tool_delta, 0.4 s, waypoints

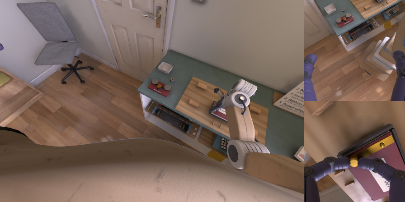R 389 616 258, 0 100 0, 91 0 42, 10, tips 0 -14 129, 0 13 130. L -300 145 143, 56 76 32, 48 2 -88, 126, tips 0 75 146, 0 -74 147. Base. Head 8 62. Camera 669, 0 89 47, 100 0 0

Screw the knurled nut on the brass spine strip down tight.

R501499501499500610490t500506498i500489494 L500500500 B500500500
